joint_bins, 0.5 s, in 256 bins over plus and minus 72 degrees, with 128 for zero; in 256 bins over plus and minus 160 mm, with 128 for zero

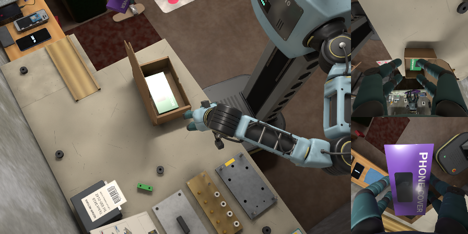R joints 102 70 -113 91 94 -78 -118, 478 -410 101, 0 0 -100, -74 67 0, 70, tips 19 -43 131, 19 44 131, -19 44 132, -19 -42 131. L joints 68 66 -65 111 104 -78 -138, 440 186 173, 0 -47 -88, 100 0 0, 30, tips 19 23 131, 19 -23 131, -19 -23 131, -19 23 131. Torso joints 704. Base. Camera 708 510 1114, -20 -34 -92, -92 39 5

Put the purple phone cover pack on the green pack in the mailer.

128 129 128 129 128 128 128 127 128 128 128 128 128 128 128 128 128 128 128 128 128 128 128 129 128 128 129 68 128 128 128 128 128 128 128 128 128 128 128 128 128 125 126 127
